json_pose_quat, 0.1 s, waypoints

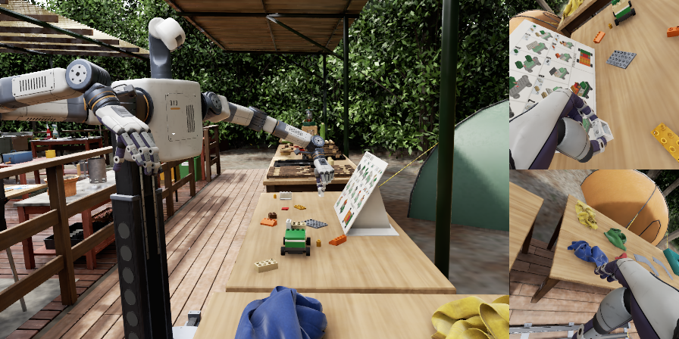R 359 -450 356, 0 0 -100, 100 0 0, 96, tips 15 -12 123, 21 106 124, 4 106 125, -13 107 122, -28 104 102. L 399 641 99, 0 0 -100, -68 73 0, 16, tips 15 -25 124, 16 -66 125, 6 -45 62, -10 -42 56, -22 -41 51. Base. Camera 985 -1054 468, -48 87 -15, 88 48 -4
{"right": {"position": [0.359, -0.450, 0.356], "rotation": [0.000, 0.707, 0.707, 0.000], "gripper": 0.096, "thumb": [0.015, -0.012, 0.123], "index": [0.021, 0.106, 0.124], "middle": [0.004, 0.106, 0.125], "ring": [-0.013, 0.107, 0.122], "little": [-0.028, 0.104, 0.102]}, "left": {"position": [0.399, 0.641, 0.099], "rotation": [0.003, 0.365, -0.931, 0.001], "gripper": 0.016, "thumb": [0.015, -0.025, 0.124], "index": [0.016, -0.066, 0.125], "middle": [0.006, -0.045, 0.062], "ring": [-0.010, -0.042, 0.056], "little": [-0.022, -0.041, 0.051]}, "base": [0.000, 0.000, 0.000]}

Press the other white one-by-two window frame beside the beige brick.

{"left": {"gripper": 0.000, "thumb": [0.016, -0.038, 0.121], "index": [0.017, -0.053, 0.121], "ring": [-0.010, -0.044, 0.056], "little": [-0.021, -0.041, 0.052]}}
